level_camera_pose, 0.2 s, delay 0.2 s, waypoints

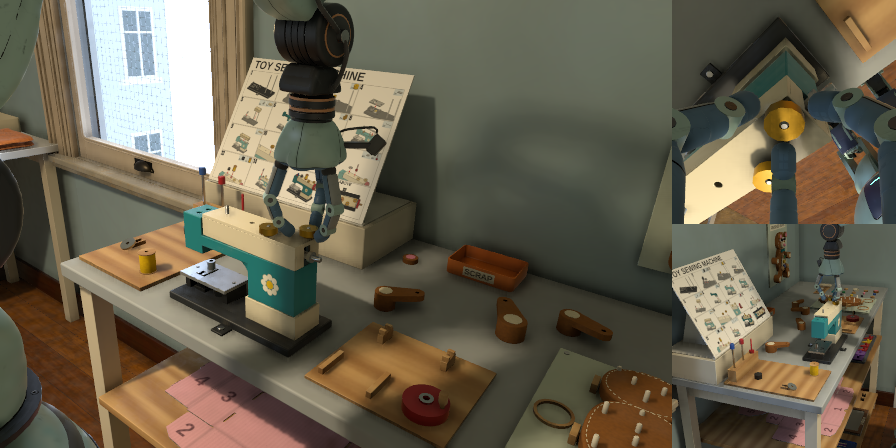R -26 270 670, 0 100 0, -33 0 -95, 36, tips 0 -26 147, 22 13 147, -23 13 147. Base. Camera 435, 2 37 93, 100 -5 0
R494568418500600500467500405036t500500500i500500500m500500500 B500500500

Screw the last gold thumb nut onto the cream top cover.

R493567418500600500460500408036i500500501m500501500 B500501500
